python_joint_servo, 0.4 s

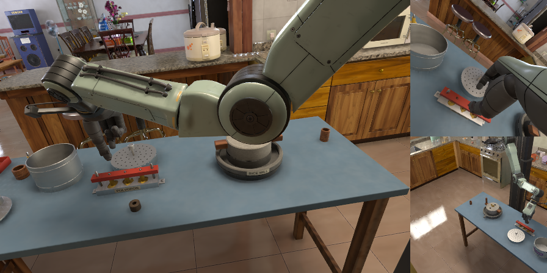R joints -82 32 71 -34 -86 63, 275 637 142, 1 0 -100, 96 28 1, 20, tips 20 29 148, 20 84 150, 8 53 89, -13 48 80. Torso joints 654. Camera -235 251 479, 85 19 -49, 17 -98 -9
arm.servo_j([-1.435, 0.560, 1.231, -0.595, -1.503, 1.104])
arm.gripper.move(0.020)
arm.move_thumb(0.020, 0.029, 0.148)
arm.move_index(0.020, 0.084, 0.150)
arm.move_middle(0.008, 0.053, 0.089)
arm.move_ring(-0.013, 0.048, 0.080)
torso.move(0.654)

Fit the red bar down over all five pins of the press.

finish()
